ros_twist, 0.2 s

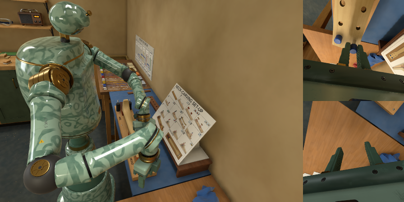R 380 -428 1079, 0 -1 -100, 56 83 0, 53. L 400 -197 1027, 9 -44 -89, 98 21 0, 17. Base. Camera 313 -816 1656, 13 85 -51, 99 -11 8

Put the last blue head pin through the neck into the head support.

right_twist: {linear: {x: 0.000, y: 0.000, z: 0.000}, angular: {x: 0.00, y: 0.00, z: 0.00}}
right_gripper: {position: 0.053}
left_twist: {linear: {x: 0.001, y: -0.005, z: -0.018}, angular: {x: 0.00, y: 0.00, z: 0.00}}
left_gripper: {position: 0.000}
cmd_vel: {linear: {x: 0.000, y: 0.000}, angular: {z: 0.00}}
